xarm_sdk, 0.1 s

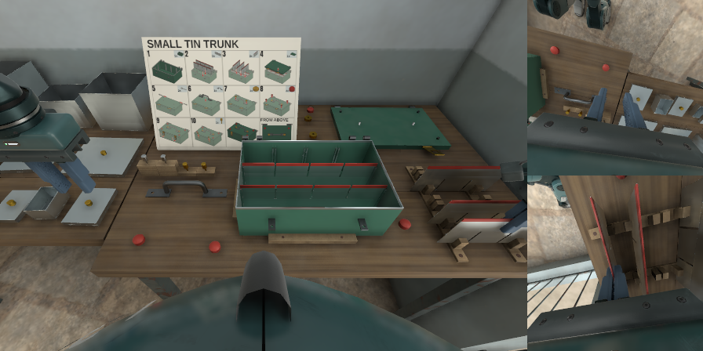R 342 -474 880, -1 -1 -100, 100 0 -1, 1. L 354 307 990, 0 0 -100, 0 100 0, 30. Base. Head 0 48. Camera 108 0 1285, 67 0 -74, 0 -100 0
right.set_servo_cartesian([342.4, -474.1, 879.6, -179.5, 0.4, 89.9])
right.set_gripper_position(9)
left.set_servo_cartesian([354.1, 307.4, 989.8, 180.0, 0.1, -179.9])
left.set_gripper_position(232)
base.move(0.0, 0.0, 0.0)
head.move(0.0, 48.1)

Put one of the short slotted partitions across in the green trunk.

right.set_servo_cartesian([343.4, -474.1, 901.2, -179.8, 0.4, 89.8])
right.set_gripper_position(0)
left.set_servo_cartesian([353.9, 307.3, 989.8, 180.0, 0.0, -179.9])
base.move(-0.1, -0.1, 0.0)
head.move(0.1, 48.0)
